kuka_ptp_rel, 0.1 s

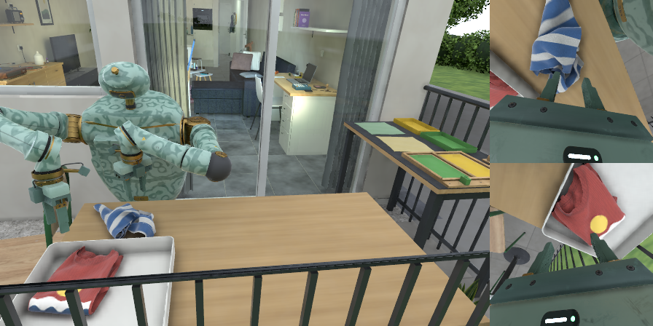R joints 134 24 -109 92 -101 92 -103, 580 -94 944, 16 3 -99, 63 77 12, 70. L joints 104 21 -73 129 146 -126 20, 354 49 913, -6 -4 -100, -73 68 2, 42. Torso joints 175. Base. Camera 1263 360 1461, -90 6 -43, 5 100 4

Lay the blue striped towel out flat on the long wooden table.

L: PTP_REL {A1 -0.62, A2 -0.86, A3 -1.26, A4 -0.95, A5 -1.57, A6 0.04, A7 0.65}
L: GRIP(38.4)
